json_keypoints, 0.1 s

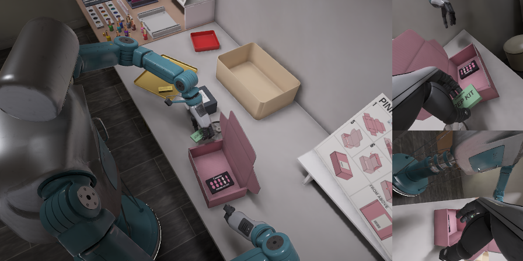R 471 -340 180, 39 30 -87, -57 82 2, 73, tips 15 3 124, 21 91 125, 4 90 125. L 494 46 118, 0 0 -100, -32 95 0, 34, tips 15 -22 124, 22 -70 126, 4 -71 125. Base. Camera 229 -534 1030, 22 53 -81, 93 -38 1
{"right": {"points": [423.8, -376.2, 284.4, 497.8, -378.0, 179.1, 444.3, -301.9, 181.3], "thumb": [15.0, 2.6, 124.4], "index": [20.8, 91.0, 125.2], "middle": [4.0, 90.4, 125.1]}, "left": {"points": [493.7, 46.3, 238.5, 485.0, 71.8, 118.5, 502.4, 20.9, 118.5], "thumb": [15.2, -21.7, 124.2], "index": [21.5, -70.2, 125.6], "middle": [3.9, -70.8, 125.1]}, "base": [0.0, 0.0, 0.000]}

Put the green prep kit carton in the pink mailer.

{"right": {"points": [423.6, -376.3, 284.4, 497.6, -377.9, 179.1, 444.2, -301.9, 181.5], "thumb": [15.1, 2.7, 124.4], "index": [20.7, 91.2, 125.1], "middle": [4.1, 90.1, 124.9]}, "left": {"points": [499.7, -7.8, 238.0, 496.1, 11.3, 118.0, 503.2, -26.9, 118.0], "thumb": [16.2, -31.0, 123.0], "index": [21.3, -63.3, 124.3], "middle": [4.0, -66.9, 124.0]}, "base": [0.0, -0.2, 0.000]}
